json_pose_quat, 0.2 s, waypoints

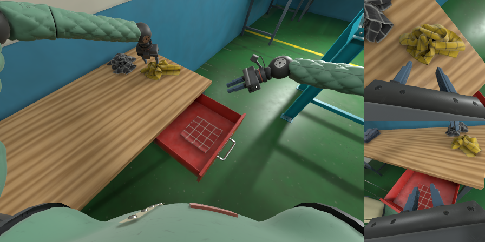R 679 -227 996, 7 82 -57, 100 -8 0, 28. L 962 181 946, 34 -2 -94, -7 -100 0, 60. Base. Head 0 54. Camera 138 -3 1495, 57 0 -82, 0 -100 0
{"right": {"position": [0.679, -0.227, 0.996], "rotation": [0.313, -0.652, -0.600, -0.340], "gripper": 0.028}, "left": {"position": [0.962, 0.181, 0.946], "rotation": [0.006, 0.984, -0.033, 0.174], "gripper": 0.060}, "base": [0.000, 0.000, 0.000], "head": [-0.001, 0.949]}

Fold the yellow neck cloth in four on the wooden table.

{"right": {"position": [0.678, -0.227, 0.996]}, "left": {"position": [0.971, 0.175, 0.934], "rotation": [0.002, 0.986, -0.012, 0.165]}, "head": [-0.001, 0.946]}
